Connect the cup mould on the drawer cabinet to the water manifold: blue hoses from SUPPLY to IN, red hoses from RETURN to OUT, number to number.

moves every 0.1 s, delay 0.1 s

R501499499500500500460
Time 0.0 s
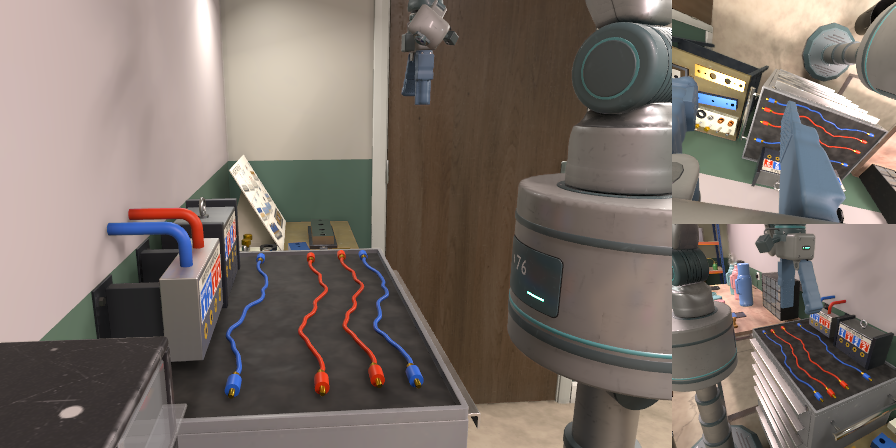C515 R549506540500600500514500401090e592395468

R499500499502501502460
R495502500504502505460
R488506502508507513460
R481509504512514522477
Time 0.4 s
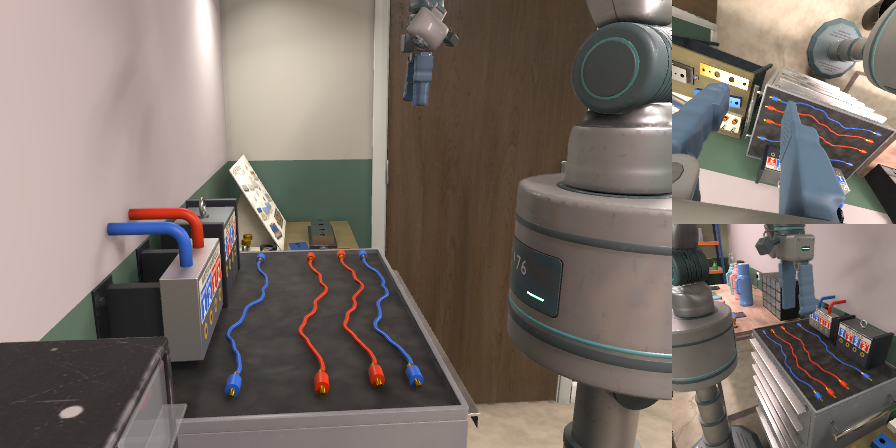C515 R546507540492600506510507401046e593394466

R479511504509521523500
R479511503500524518500
R479513502492525513500
R479514501490524509500
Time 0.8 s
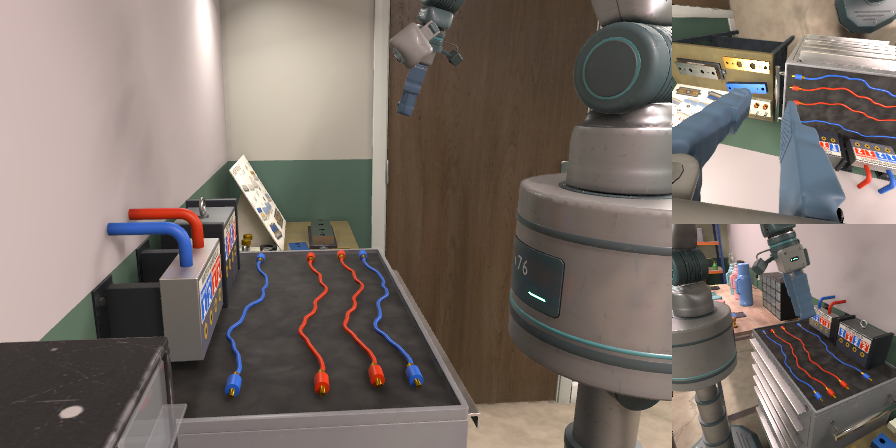C515 R536513542471594515471506405041e594395467

R483512498493519505500
R489508496497511503500
R496504496499505502500
R500501497
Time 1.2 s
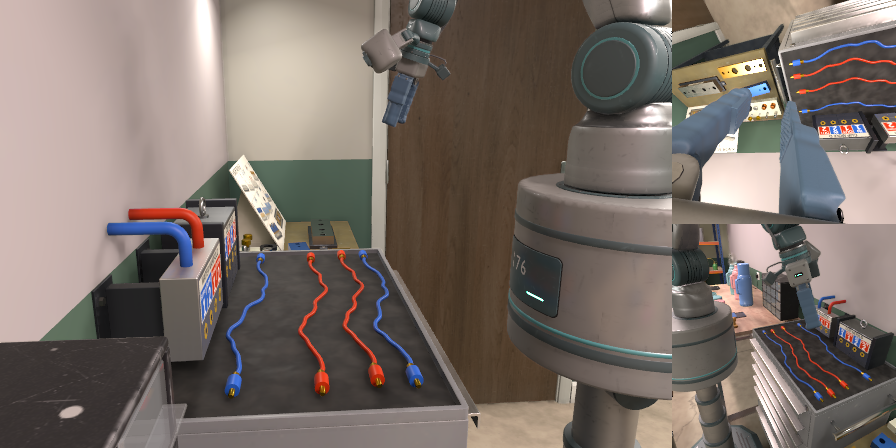C515 R531517541469594515457500410041e591396470

hold
hold
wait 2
R502497499
R503497498
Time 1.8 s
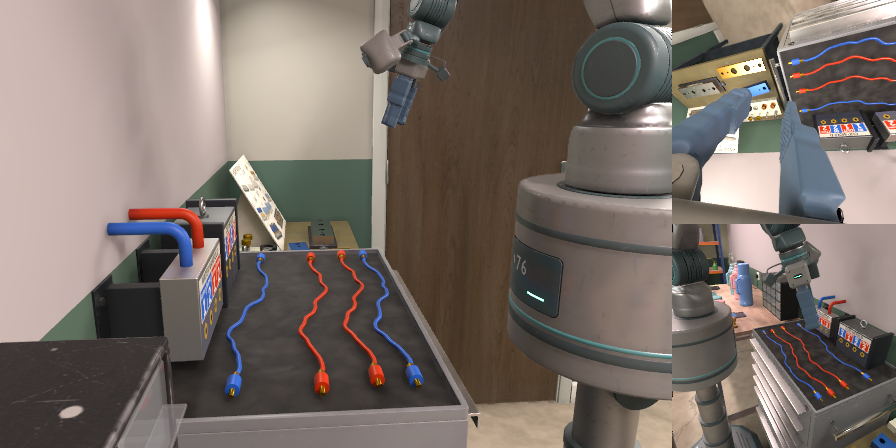C515 R531517541469594515457500410041e591396470

hold
hold
hold
hold
R501502499e499504501
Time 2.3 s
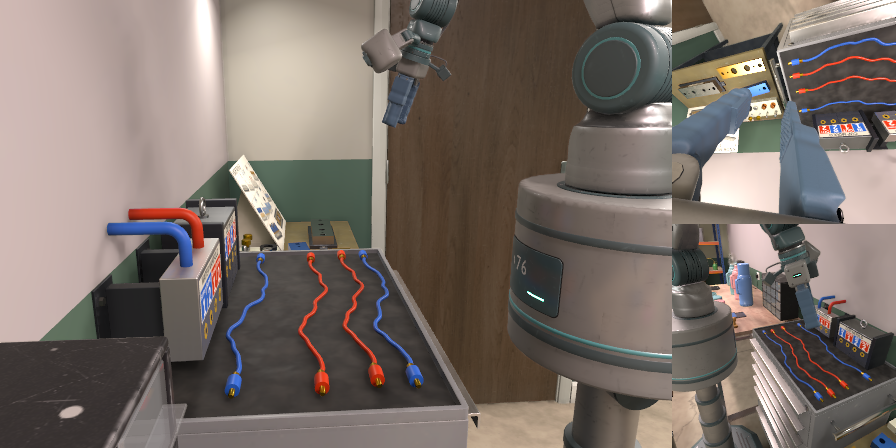C515 R531517541469594515457500410041e591396469

R501508499e499510501
R501516499e499518501
R502521499e499522502
R502526499e498524504
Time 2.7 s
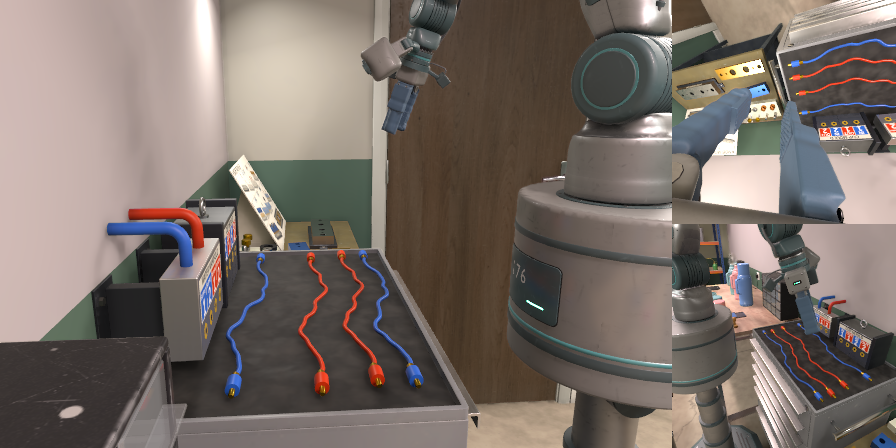C515 R531523541469594515457500410041e591402470

R502524499e498523503
R501522499e499522501
R501519499e500522500
R501521498e499523501
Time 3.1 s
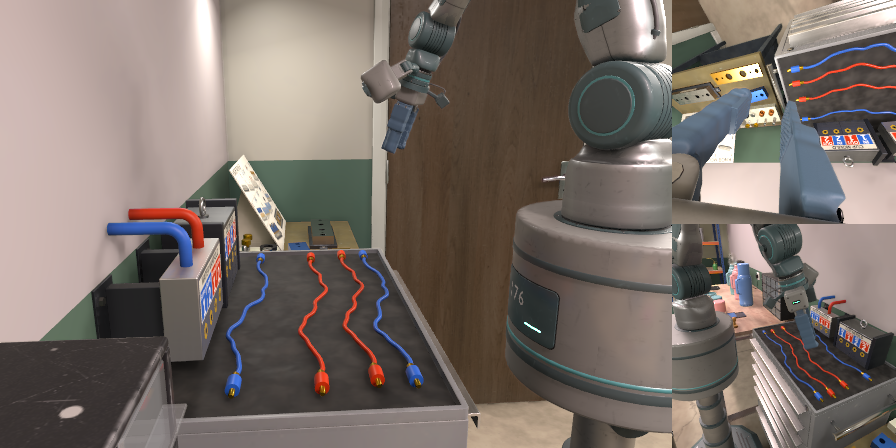C515 R531533541469594515457500410041e590411470

R502521499e499523501
R502520499e500522501
R502519499e500522501
R501519499e500522500
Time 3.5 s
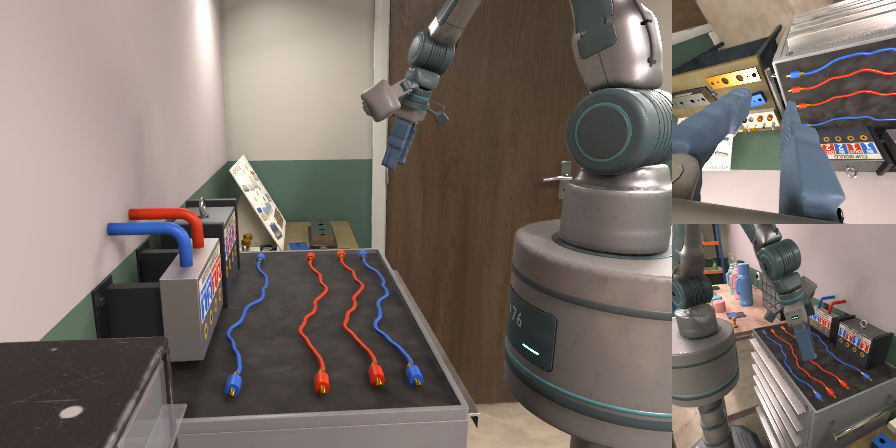C515 R532543541469594515457500410041e590420470

R501521499e499523501
R501520499e500522500
R501516499e501521498
R501509499e502516497
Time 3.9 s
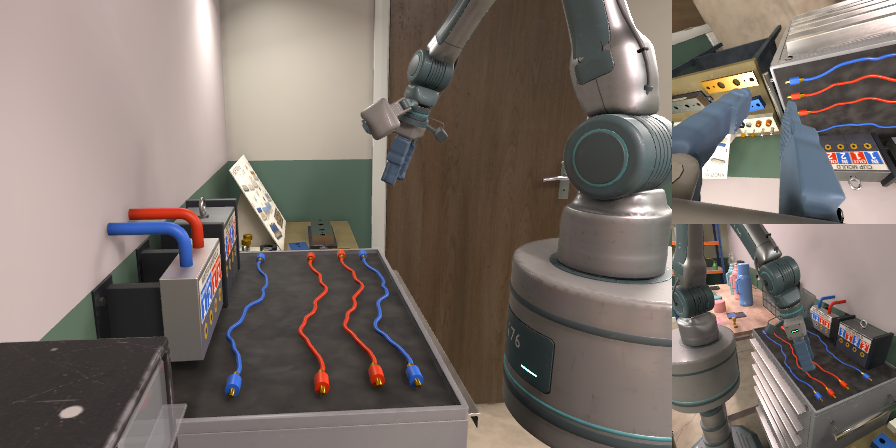C515 R531551541469594515457500410041e590429470

hold
hold
hold
hold
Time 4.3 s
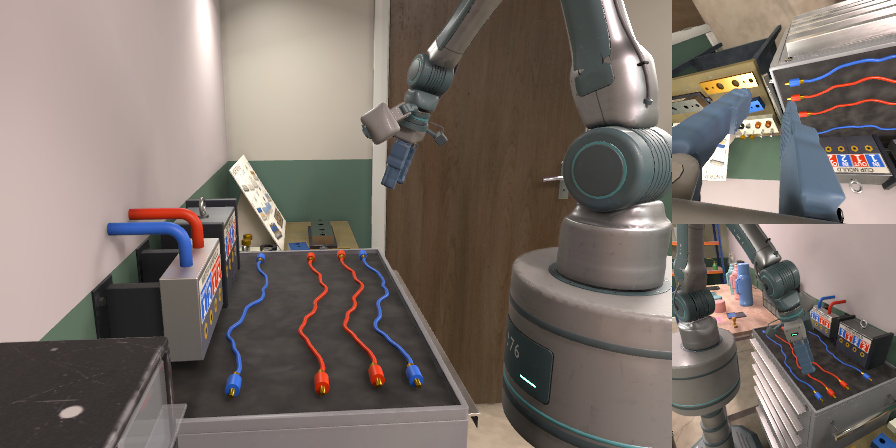C515 R531551541469594515457500410041e591431469

hold
R496501498500500500489
R488505496500501500500
R473511494499506499500
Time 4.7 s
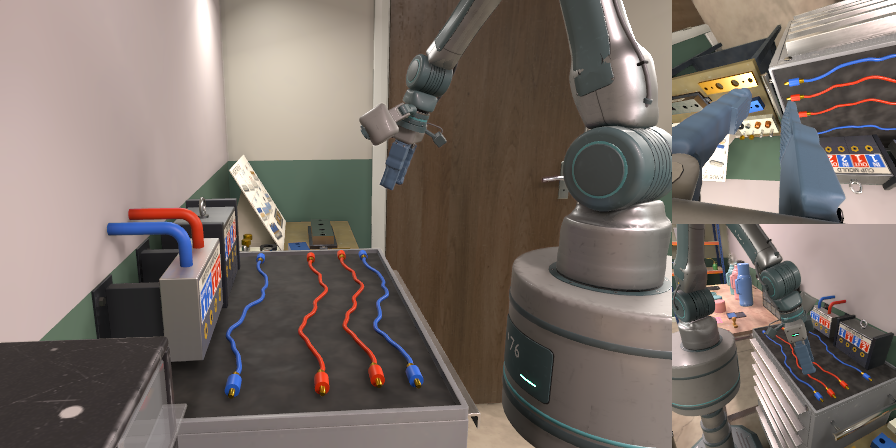C515 R528553541469594515456500410030e589431470

R460517493498512499500
R448521491497520500500
R442524490497526502500
R439524489496530505500
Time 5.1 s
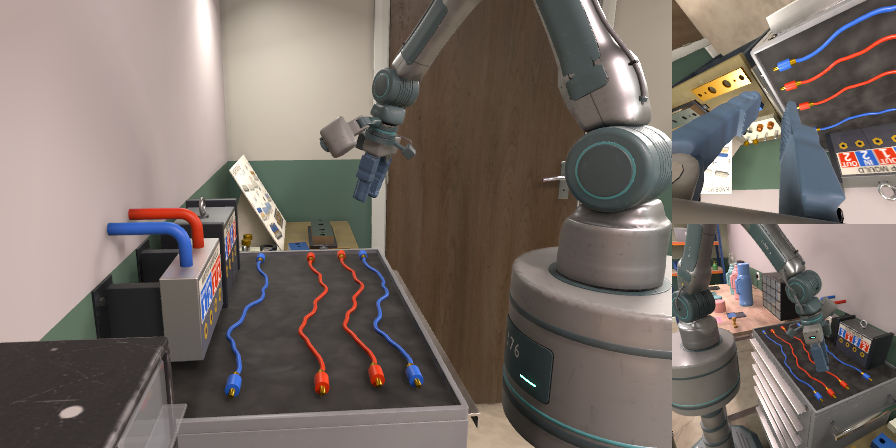C515 R509561538474595518435497424030e575437475

R438524489494531508500
R438524489491531509500
R439525489488530509500
R439526488485530505500
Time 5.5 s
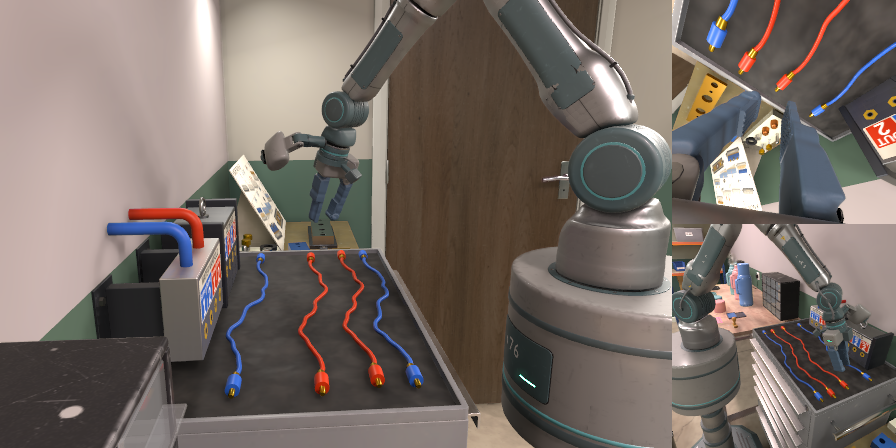C515 R483572534473595518410482460030e557448479

R440526488483529501500
R445524489484525497500
R454521491486519495500
R469514493491511494500
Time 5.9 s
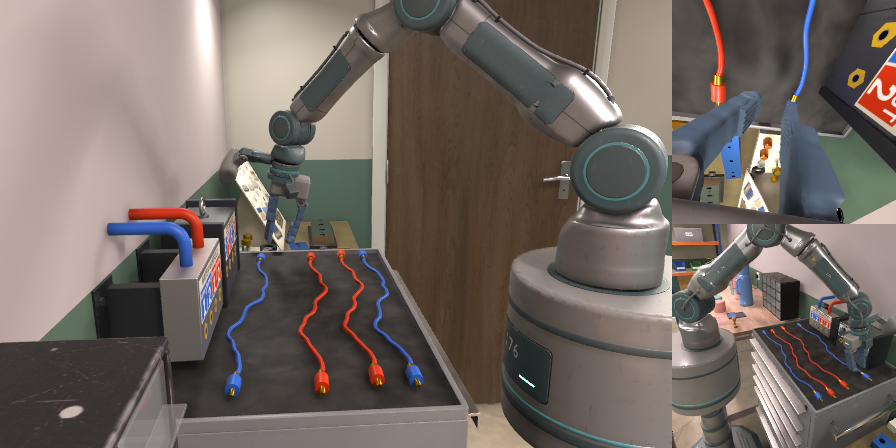C515 R460583531481598505402481499030e539466484

R482508495495504495500
R493502497498501498500
R499500499499500500500
hold
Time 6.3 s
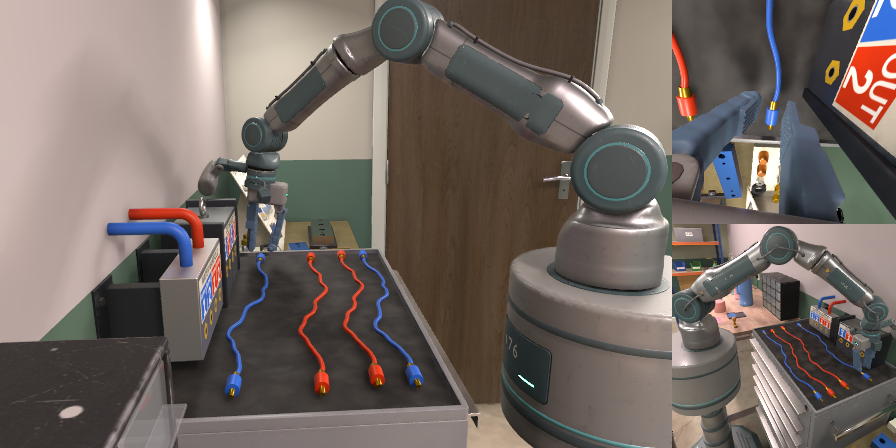C515 R455585529487599501401487504030e534473486

hold
hold
hold
R501501501500501500500
R500505503500502500500
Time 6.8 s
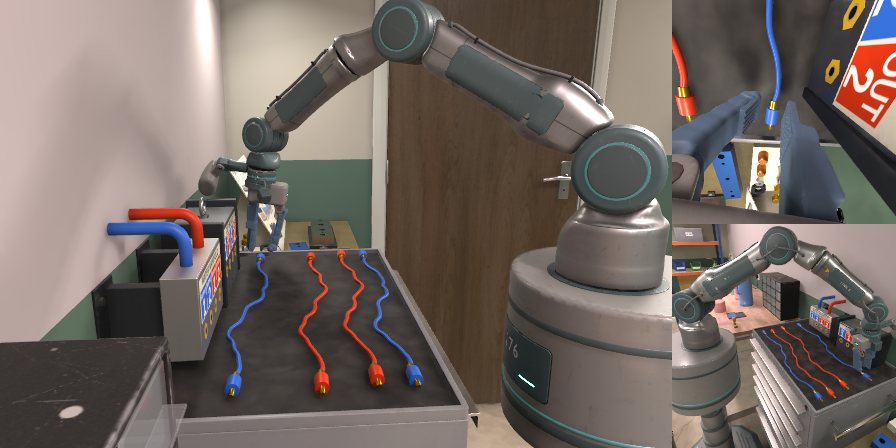C515 R455586530486599501401486504030e534474486

R499510504500502500500
R499513503
R499514501500501501500
R500513499
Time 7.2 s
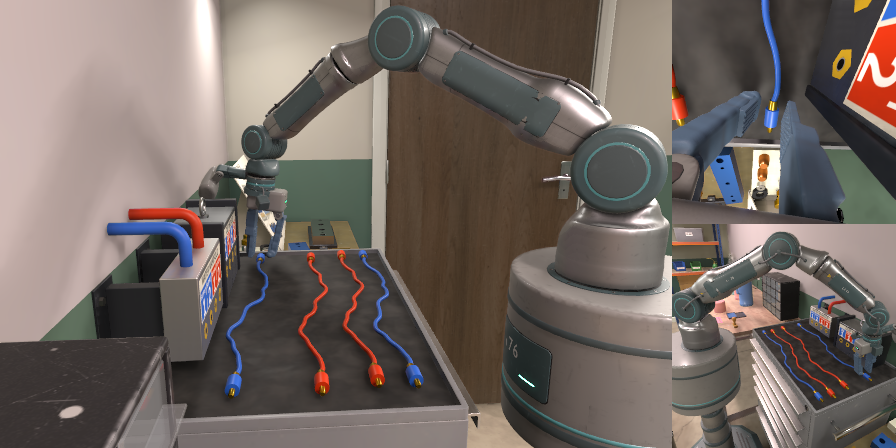C515 R454591531486599501401486506030e533478487

R501510499
R501506499
R501503499
R502501499
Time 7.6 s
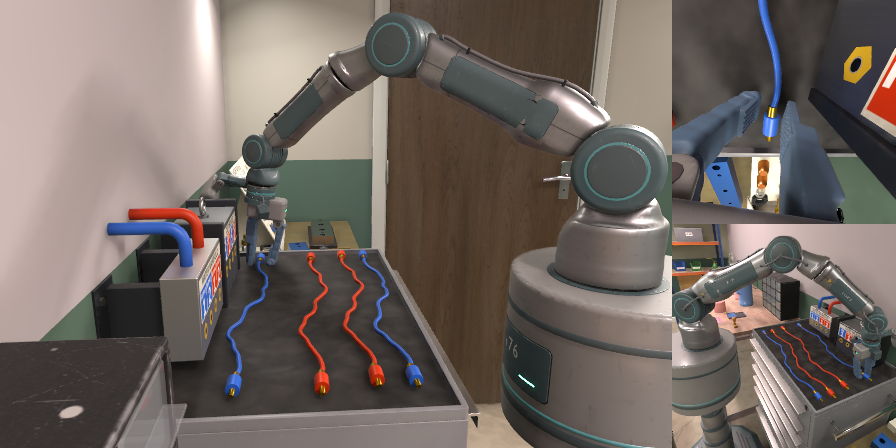C515 R454595531486599501401486506030e532480488

hold
hold
R502500499500500500483
hold
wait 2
